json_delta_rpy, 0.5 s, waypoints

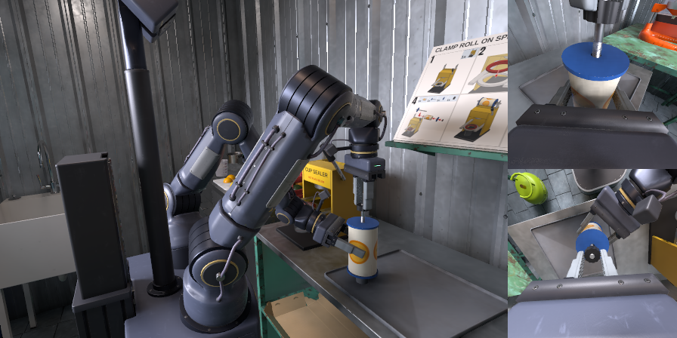R 464 -171 229, 0 0 -100, 19 98 0, 30. L 465 -173 108, 53 -78 -34, -83 -56 0, 72. Base. Camera -87 -753 493, 39 90 -21, 91 -41 -6

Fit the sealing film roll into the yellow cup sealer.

{"right": {"position": {"x": 0.5, "y": -0.7, "z": -13.9}, "rotation": {"roll": 0.0, "pitch": -0.1, "yaw": 0.0}, "grip": 0.21}, "left": {"position": {"x": 0.0, "y": 0.1, "z": -0.6}, "rotation": {"roll": 0.3, "pitch": 0.1, "yaw": 0.0}, "grip": 0.59}, "base": {"forward": 0.0, "left": -0.2, "turn_left": 0.0}}
